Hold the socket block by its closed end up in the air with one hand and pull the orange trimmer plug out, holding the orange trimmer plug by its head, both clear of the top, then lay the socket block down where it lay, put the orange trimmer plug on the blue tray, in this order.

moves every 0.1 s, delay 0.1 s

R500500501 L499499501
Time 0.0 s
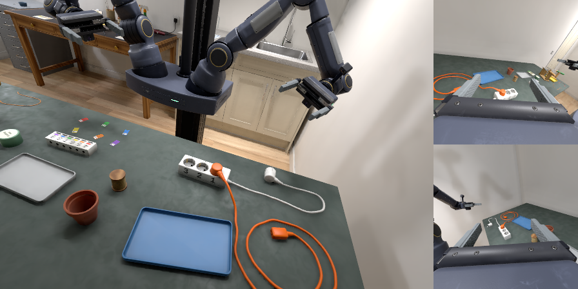C537 R429539408578510438437514423110e390475496 L568554381421511440439474575110e573490449

R502502500 L498500499501499499500
R505505498500499501500 L496501497503498498500
R511512494501498503500 L492503491506495496500
R518518490501496504500 L488506486510492495500
R524523487501495505500 L485507482512490493500
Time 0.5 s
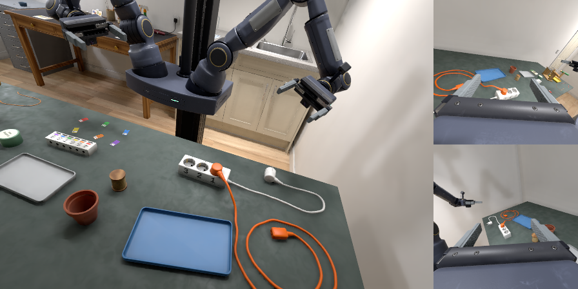C537 R431542407578512439438513423110e389475493 L567555379423516438436472572110e570488449

R526526485501495506500 L483508481513490492500
R527527485501495506500 L483509482513489491500
R527527486501496506500 L483510482513489491500
R527527486502496506500 L482510482513489490500
R527527486502495506467 L481511482512489490500
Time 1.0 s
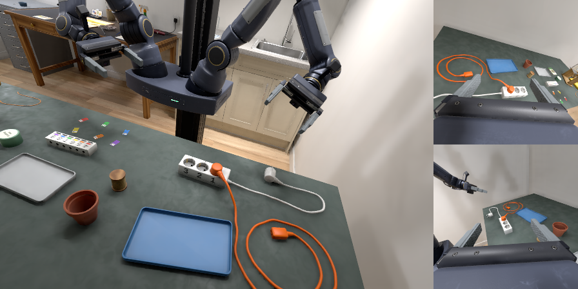C537 R447557398582522447445508417110e388480476 L558561368442544432419468549110e559480450

R527527485501495506500 L479513481512488490500
R528528485501495506500 L477516480512488490460
R527527485501495506500 L476518480510487490460
R527527485502495506500 L473520480509486489460
R527527485502495506500 L470522484506485489500
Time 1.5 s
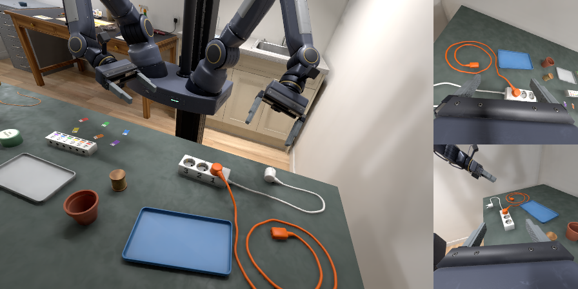C537 R462572390584532456452505412080e392488458 L546569356466566433406475523110e552476451

R527527485501495507500 L469521489503484490500
R525525486501496506500 L472519498501484491460
R522522488501497505500 L478513506500486493473
R521521489501496505500 L482509510498486494500
R522522488501496505500e523514480 L481507513497485494500
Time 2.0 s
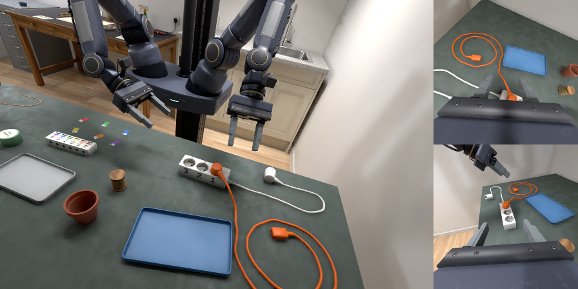C537 R475585382583542464459502409077e401497444 L532579353495572431401489496058e555479445

R523525486501496506500 L480507517496483493500
R526527485501495506500 L480506522496482493500
R526527485501495506500 L480505525495482494500
R524524487501496505500 L483503525495483495500
R519519489501497505500 L486502523495485496500
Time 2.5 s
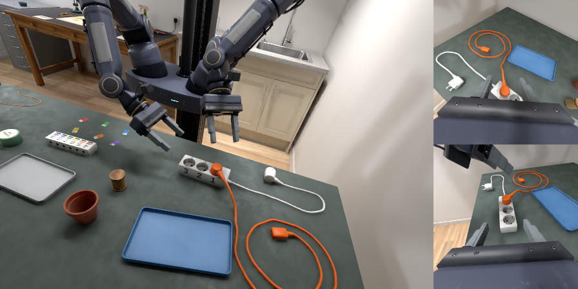C537 R489599375581551472468500405077e415506433 L521583363524566429406498467058e556486431

R513513493501498503500 L490500518496489497500
R508507496500499502500 L494500511498494498500
R503503499 L498499505499497499500
hold
R500499501500500500500
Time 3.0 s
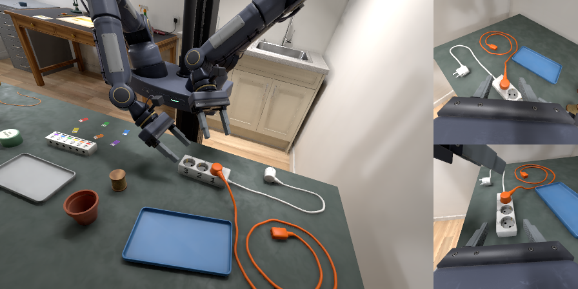C537 R494605371580555475470500405077e423511429 L518583369536562430411500454058e551491419

R499498501 L499500501
hold
hold
hold
L499498502
R499498502
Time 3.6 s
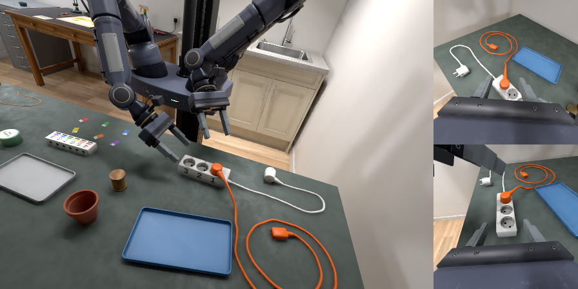C537 R494604371580555475470500405077e423511429 L518583369536562430411500454058e551492419

L499498502
hold
hold
R504506500
R510513498
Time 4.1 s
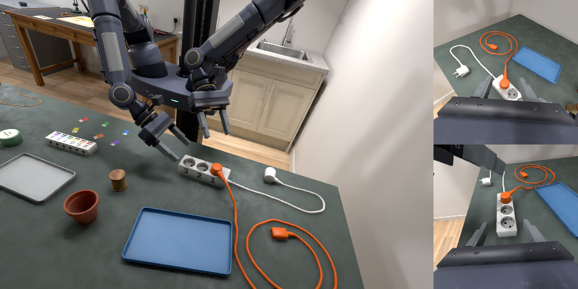C537 R494604372580555475470500405077e423511430 L518583369536562430411500454058e551491419

R517521496500499500500
R522525495
R521524495
R517518495
R512511497
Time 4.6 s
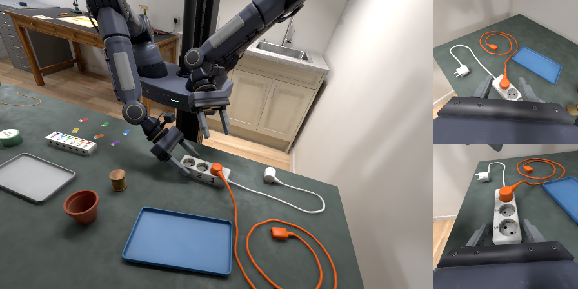C537 R503616369580555476471500404077e429521425 L518583369536562430411500454058e551491419

R508507498500500500460
R504503500500500500460
R502501500500500500460
hold
R500500501500500500460
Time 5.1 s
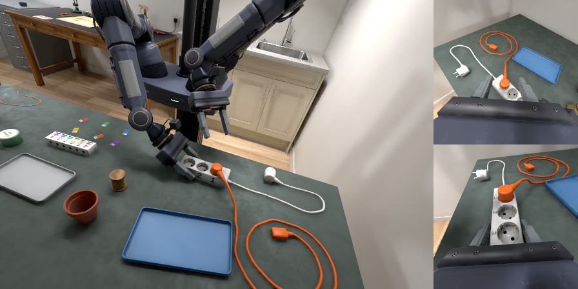C537 R507619368580555476471500404066e432526424 L518583369536562430411500454058e551491419

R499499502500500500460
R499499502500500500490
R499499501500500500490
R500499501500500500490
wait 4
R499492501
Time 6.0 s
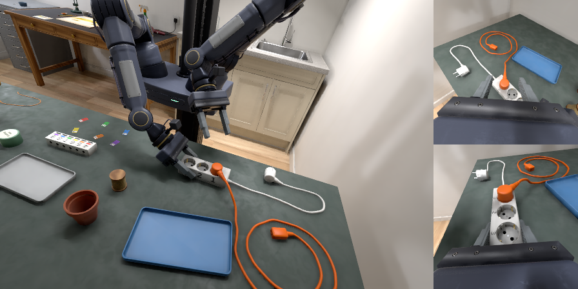C537 R507619368580555476471500404055e432526424 L518583369536562430411500454058e551491419

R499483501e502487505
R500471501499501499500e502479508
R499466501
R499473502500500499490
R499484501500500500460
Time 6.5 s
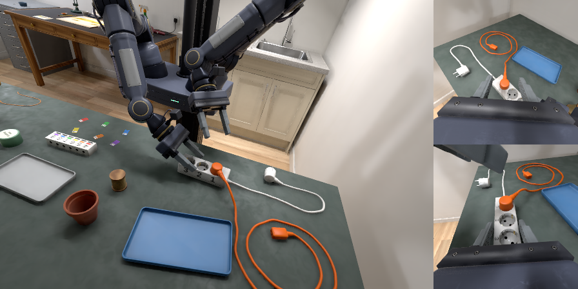C537 R507609368580555475470500405057e432518427 L518583369536562430411500454058e551491419

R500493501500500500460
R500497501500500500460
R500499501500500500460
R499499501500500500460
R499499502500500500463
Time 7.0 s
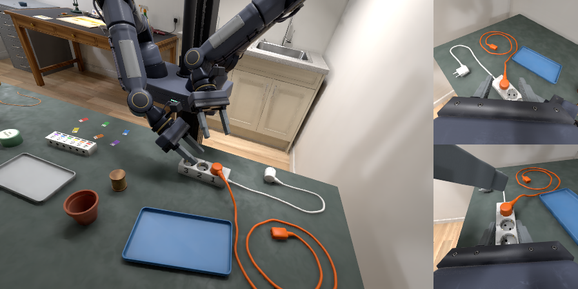C537 R507605368580555475470500405037e432515428 L518583369536562430411500454058e551491419

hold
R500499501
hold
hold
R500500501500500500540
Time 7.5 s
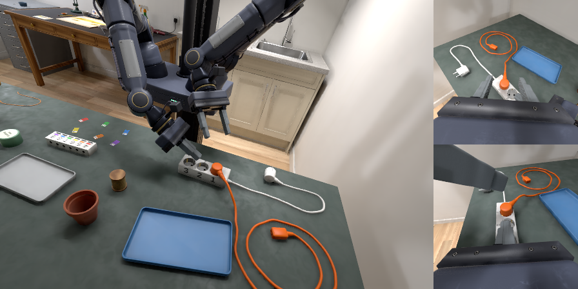C537 R506605368580555475470500405000e432515428 L518583369536562430411500454058e551491419

R500502502500500500540
R500503502500500500540
R500503502499500500540
R500502501499500500540
R500501501500500500540
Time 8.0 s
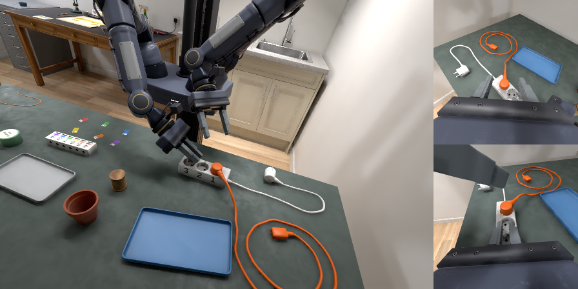C537 R507606368580555475470500405020e432516428 L518583369536562430411500454058e551491419

R499500501500500500540
R499499501500500500535
hold
hold
R500507502
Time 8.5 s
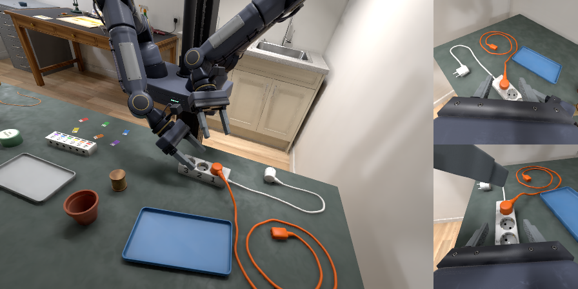C537 R507607368580555475470500405077e432516428 L518583369536562430411500454058e551491419

R500516502
R499523502
R499524501
R499518501
R500511501500500500460
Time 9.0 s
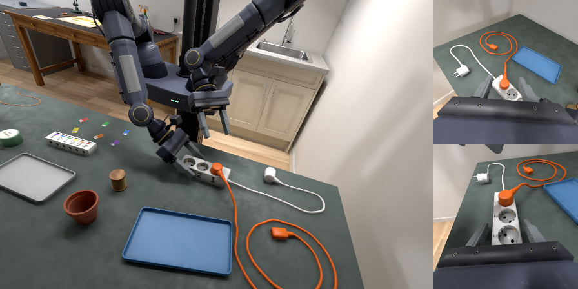C537 R507616368580555475470500405077e432523425 L518583369536562430411500454058e551491419

R500505501500500500460
R500502501500500500460
hold
hold
R499499501500500500460
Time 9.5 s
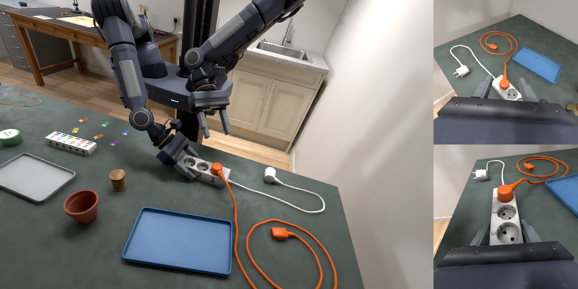C537 R507619368580555475470500405066e432526424 L518583369536562430411500454058e551491419

R499499502500500500460
R499499502500500500490
R500499501500500500490
R500499501500500500490
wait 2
R500491501
R500483501
R500471501
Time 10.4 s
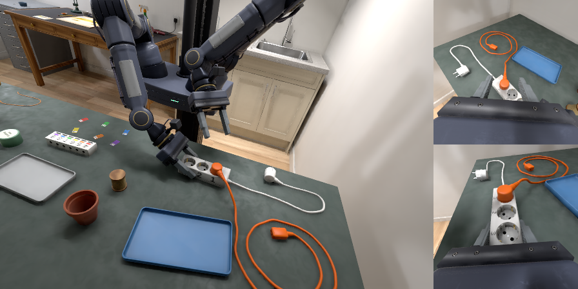C537 R507618368579555475470500405055e432525424 L518583369536562430411500454058e551491419

R499467502
R499471501
R499482501499500499500
R499491501
hold
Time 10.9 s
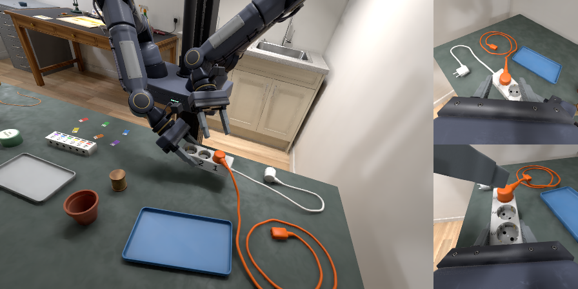C537 R507606368579556475470500405055e432515428 L518583369536562430411500454058e551491419

hold
hold
L501504498
L503511494
L506519489
L507523486
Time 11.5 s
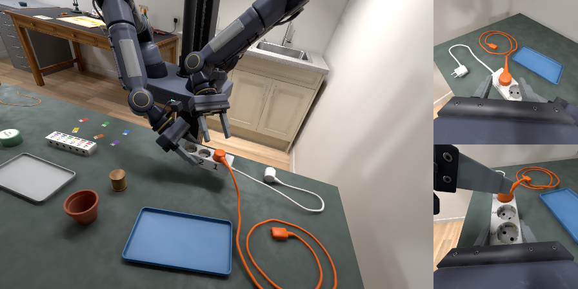C537 R507605368579555475470500405055e432515428 L518585368536562430411500454058e551493417

L507521486
L506516488
L503509492
L502505496500500501460
L501503498500500501460
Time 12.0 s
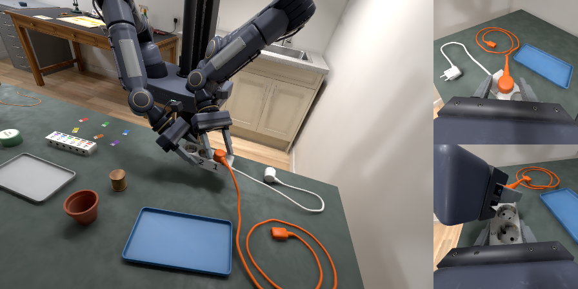C537 R507605368579555475470500405055e432515428 L522595361536562430411500454058e553501410

L501501500499500500460
L500500501499500500460
L499499501500500500460
R499498500499500498500
hold
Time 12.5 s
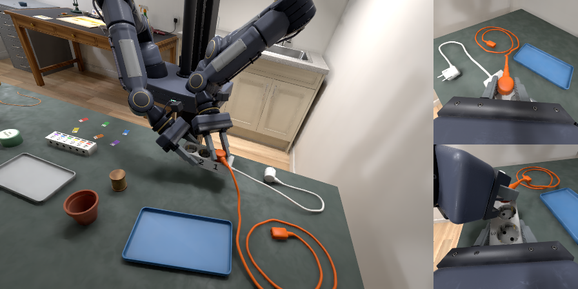C537 R507605368579556475470500405055e432515428 L522596360535562430411499454035e554502410

R499498501
hold
hold
L500495501
L500492502
R497499500 L502490503499501501500
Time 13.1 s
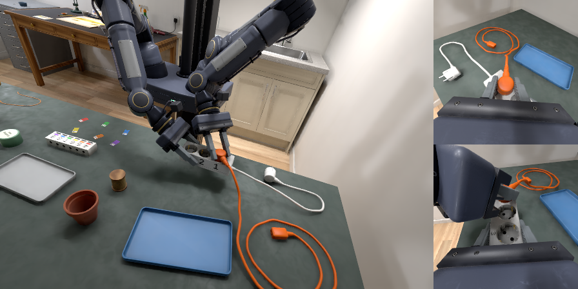C537 R507605368580554475470500404055e431515428 L522596360536562430411500454035e554502410

R495502500502500499500 L503490504498501502500
R498503501501501501500 L499491501499500500500
R499504502501502503500 L493493498501500498500
R497504501501502503500 L497494501500500499500
R496505501502501501500e508501500 L503494504498500502500
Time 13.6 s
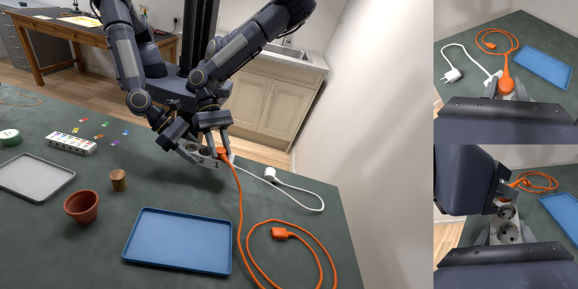C537 R507603368581552474470499404054e430515428 L522593359536563431411501455035e554500412

R499505503501501502500e511500501 L500494503499499501500
R501504503500502504500e511497502 L495495499500499498500
R497505501501501503500e505499501 L498495501499500499500
R496505501502500501500e502504498 L504495504498500502500
R499505502502501502500e504502500 L500495503499499501500
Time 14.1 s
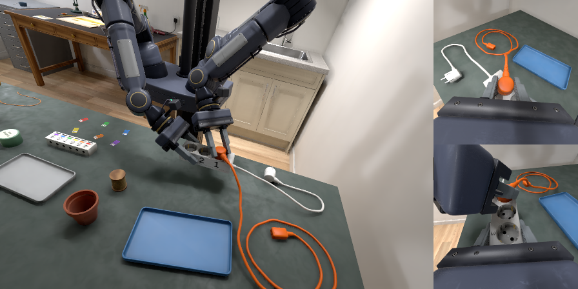C537 R507603368582552475471499404055e431515428 L522593360535562430411500455034e553499412

R500504503501502505500e507497502 L495494499501499497500
R497505501501502503500e505499501 L498495501500500499500
R496505501502501501500e503503498 L504495504498500502500
R499505502501501502500e505501500 L500495503498499501500
R500504503500502504500e507497502 L495494499500499497500
